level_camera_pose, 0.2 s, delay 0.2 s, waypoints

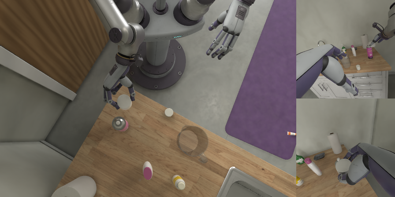R -89 836 141, 30 70 -64, -91 0 -42, 46, tips 17 19 137, 25 82 138, 5 82 138, -11 28 71. L 235 763 357, -40 88 -26, 12 33 94, 106, tips 17 12 136, 28 -115 137, 6 -116 138, -18 -116 134. Camera 1054, 0 98 18, 100 0 0
R478709285530570436409500458046t500500500i500500500m500500500r500500500 L559691339460588474512533594106t500500500i500500500m500500500r500500500

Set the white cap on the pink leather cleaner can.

R464706281526570434407500463033t500511499i499493499m500494498r500500499
